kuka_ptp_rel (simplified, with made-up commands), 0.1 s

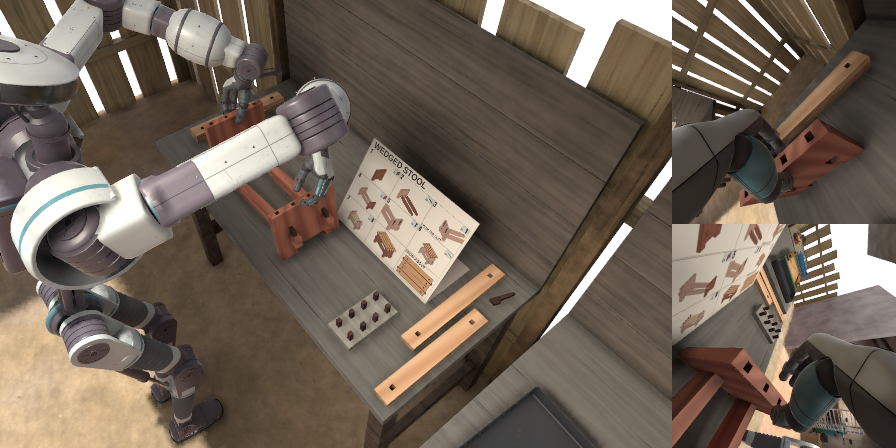R joints 121 14 -135 86 126 -103 140, 572 -117 205, -63 8 -77, -14 -99 2, 43, tips 22 26 153, 30 89 155, 6 90 154. L joints 110 49 -115 98 86 -100 132, 613 341 164, -34 -19 -92, 4 -98 19, 20, tips 21 -39 152, 29 -79 154, 6 -80 154. Torso joints 532. Base. Camera 53 -945 1323, 37 48 -79, 79 -61 0

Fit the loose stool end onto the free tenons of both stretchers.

R: PTP_REL {A1 -0.27, A2 -0.03, A3 -0.04, A4 -0.14, A5 -0.15, A6 0.14, A7 -0.02}
R: GRIP(42.9)
L: PTP_REL {A1 0.18, A2 0.05, A3 0.13, A4 0.09, A5 0.12, A6 -0.26, A7 -0.01}
L: GRIP(4.8)
